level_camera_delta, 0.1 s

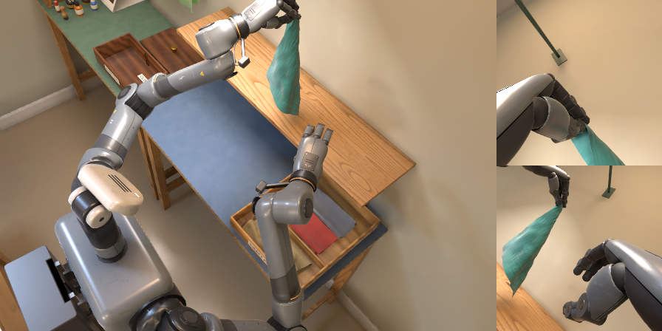R 202 858 666, 27 62 73, 23 -78 58, 46, tips 17 16 124, 26 78 125, 6 78 125, -15 78 121. L 150 673 931, 80 42 43, -37 91 -19, 0, tips 14 -44 122, 24 -49 124, 6 -52 125, -13 -48 121. Base. Camera 2259, 4 82 57, 100 -5 0

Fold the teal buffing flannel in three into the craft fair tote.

R500499498500499500499t500500500i500500500m500500500r500500500 L502489498501500499500t508471485i498518491m500512494r499499500 B500500500
